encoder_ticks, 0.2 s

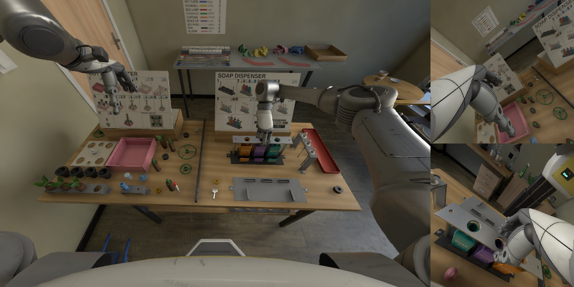R joints 76 43 -91 55 -63 102 26, 606 -232 151, -1 1 -100, -100 4 1, 40, tips 14 22 134, 26 78 135, 7 79 135, -11 47 60. L joints 61 80 -30 118 -103 89 -130, 538 286 425, 0 0 -100, -100 0 0, 104, tips 9 10 133, 25 -112 135, 6 -113 135, -11 -113 131. Torso joints 793. Base. Head 0 50. Camera 134 1 687, 64 0 -77, 0 -100 0
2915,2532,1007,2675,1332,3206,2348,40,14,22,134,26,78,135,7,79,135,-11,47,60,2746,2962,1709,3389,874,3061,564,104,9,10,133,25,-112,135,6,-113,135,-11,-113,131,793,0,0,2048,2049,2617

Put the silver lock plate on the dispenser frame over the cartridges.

2909,2527,1007,2666,1332,3202,2340,26,15,50,126,24,65,132,6,64,131,-11,46,61,2746,2962,1709,3389,874,3061,564,104,9,10,133,25,-112,135,6,-113,135,-11,-113,131,793,0,0,2048,2050,2617
